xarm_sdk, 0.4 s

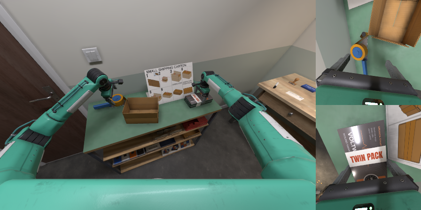R 792 -356 57, 0 1 -100, 94 33 0, 106. L 660 298 198, 37 0 -93, -93 -3 -37, 110. Base. Head 0 48. Camera 136 0 690, 66 0 -75, 0 -100 0
right.set_servo_cartesian([792.1, -355.7, 56.6, 179.9, -0.6, 109.3])
right.set_gripper_position(820)
left.set_servo_cartesian([660.3, 297.6, 197.9, -158.6, -0.5, -88.5])
left.set_gripper_position(848)
base.move(0.0, 0.0, 0.0)
head.move(0.0, 48.0)

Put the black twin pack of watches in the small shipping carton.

right.set_servo_cartesian([786.2, -339.7, 136.3, 179.9, -1.0, 107.5])
right.set_gripper_position(744)
left.set_servo_cartesian([659.9, 297.3, 198.4, -158.5, -0.5, -88.5])
base.move(0.1, 0.0, 0.0)
